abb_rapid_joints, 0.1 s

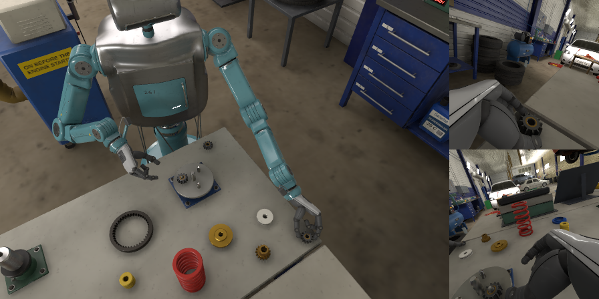R joints 21 33 -27 139 23 -63 83, 461 -69 121, 17 80 -58, 98 -21 0, 29, tips 15 16 124, 15 77 125, 6 44 74. L joints 53 20 -15 51 -10 -33 107, 776 393 14, 76 -29 -57, -36 -93 0, 24, tips 15 -20 124, 15 -74 125, 6 -44 74. Torso joints 208. Base. Camera 1084 30 1011, -58 14 -80, 24 97 0
T_ROB_R: MoveAbsJ [20.5,33.2,-27.5,138.8,23.4,-62.6,82.8], vmax, fine, tool0;
T_ROB_R: g_MoveTo 29.2;
T_ROB_R: Set_thumb [15.0,16.2,124.2];
T_ROB_R: Set_index [14.8,77.1,125.0];
T_ROB_R: Set_middle [6.5,43.7,73.8];
T_ROB_L: MoveAbsJ [52.8,20.2,-15.4,51.4,-9.8,-32.8,107.2], vmax, fine, tool0;
T_ROB_L: g_MoveTo 24.0;
T_ROB_L: Set_thumb [15.0,-19.7,124.2];
T_ROB_L: Set_index [15.1,-73.5,125.2];
T_ROB_L: Set_middle [6.0,-43.9,74.4];
Set_torso [207.6];
Set_base [0.0,0.0,0.0];

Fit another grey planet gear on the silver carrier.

T_ROB_R: g_MoveTo 29.8;
T_ROB_R: Set_thumb [15.2,15.7,124.2];
T_ROB_R: Set_index [14.8,77.0,125.0];
T_ROB_R: Set_middle [6.5,43.9,73.3];
T_ROB_L: g_MoveTo 20.4;
T_ROB_L: Set_thumb [16.0,-20.8,124.2];
T_ROB_L: Set_index [15.2,-71.4,125.3];
T_ROB_L: Set_middle [6.3,-43.9,74.3];
